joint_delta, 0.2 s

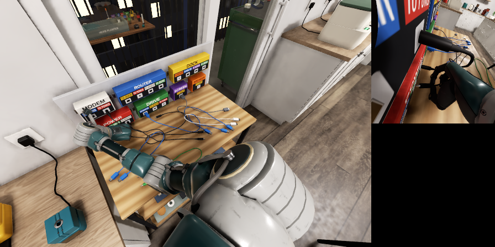R joints 33 -2 -13 67 -36 -106 125, 607 -209 38, 32 -15 -94, -42 -91 0, 0, tips 15 37 107, 23 51 108, 6 45 63, -10 43 56, -22 42 51. Torso joints 757. Base. Head -52 52. Camera 101 -61 672, 38 -49 -79, -78 -62 0

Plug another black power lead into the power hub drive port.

R504500501495501501499500t503509495i498493495m500500500r500500500l501499501 B500500500
